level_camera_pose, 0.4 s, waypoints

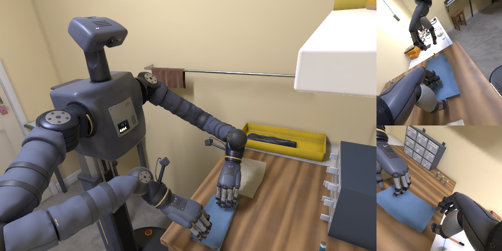R -22 553 460, 18 98 10, 92 -13 -37, 34, tips 15 23 124, 21 71 125, 4 71 125, -12 72 121, -28 74 109. L 78 604 617, -8 100 -2, 36 5 93, 41, tips 15 -19 124, 21 -75 125, 4 -75 125, -13 -76 122, -27 -77 109. Base. Camera 768, -4 44 90, 100 8 0
R495638365518598510592487463034t500500500i500500500m500500500r500500500l500500500 L520651404492600498536505593041t500500500i500500500m500500500r500500500l500500500 B500500500

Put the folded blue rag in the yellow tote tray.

Rt499501500 L520654404492600497536505593041i500501500m500501500
